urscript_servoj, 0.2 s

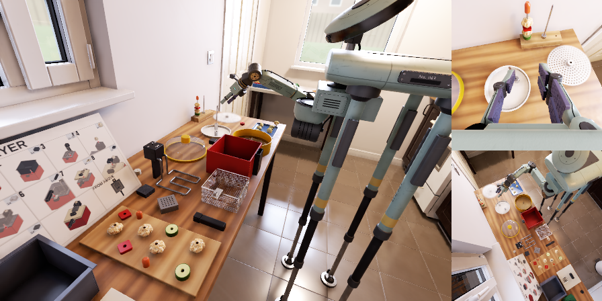R joints 94 89 -64 123 75 -81 -138, 690 -259 188, 65 -17 -74, -24 -97 1, 44. Torso joints 618. Base. Camera 248 925 546, 29 -83 -48, -93 -37 7
servoj([1.6445, 1.5584, -1.1174, 2.1468, 1.3119, -1.4127, -2.4164])
rq_move(161)
set_torso([0.618])
set_base([0.000, 0.000, 0.0000])

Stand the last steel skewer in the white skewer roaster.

servoj([1.5772, 1.5748, -1.1321, 1.9839, 1.2890, -1.3906, -2.4865])
rq_move(158)
set_base([0.000, 0.000, 0.0002])
